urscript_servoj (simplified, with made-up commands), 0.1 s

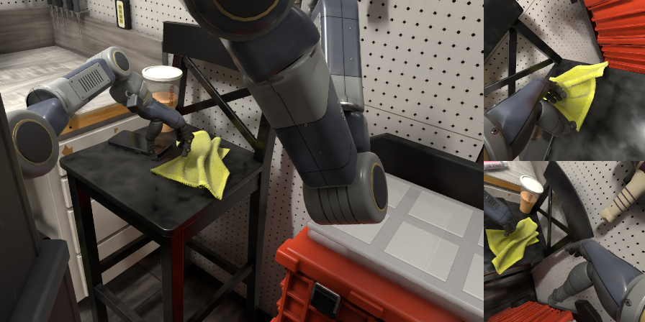R joints 82 37 -51 118 44 -98 -4, 407 -371 986, 0 0 -100, 100 0 0, 96, tips 15 -12 123, 21 106 124, 4 106 125, -13 107 122, -28 104 102. L joints -51 39 41 59 7 -70 -60, 492 -133 792, 0 0 -100, -31 95 0, 56, tips 15 -12 125, 21 -84 125, 4 -82 125, -12 -83 121, -27 -85 110. Torso joints 599. Camera -291 -172 1249, 84 -15 -52, -13 -99 7
right: servoj([1.4225, 0.6372, -0.8889, 2.0591, 0.7698, -1.7136, -0.0657])
right: rq_move(0)
right: set_thumb([0.015, -0.012, 0.123])
right: set_index([0.021, 0.106, 0.124])
right: set_middle([0.004, 0.106, 0.125])
right: set_ring([-0.013, 0.107, 0.122])
right: set_little([-0.028, 0.104, 0.102])
left: servoj([-0.8985, 0.6884, 0.7122, 1.0283, 0.1180, -1.2269, -1.0509])
left: rq_move(106)
left: set_thumb([0.015, -0.012, 0.125])
left: set_index([0.021, -0.084, 0.125])
left: set_middle([0.004, -0.082, 0.125])
left: set_ring([-0.012, -0.083, 0.121])
left: set_little([-0.027, -0.085, 0.110])
set_torso([0.599])

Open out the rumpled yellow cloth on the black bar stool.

right: servoj([1.4227, 0.6373, -0.8887, 2.0598, 0.7704, -1.7145, -0.0654])
left: servoj([-0.8793, 0.7023, 0.7061, 0.9823, 0.1374, -1.2125, -1.0984])
left: rq_move(118)
left: set_thumb([0.015, -0.014, 0.125])
left: set_index([0.021, -0.081, 0.126])
left: set_middle([0.004, -0.081, 0.125])
left: set_ring([-0.012, -0.081, 0.121])
left: set_little([-0.027, -0.083, 0.110])
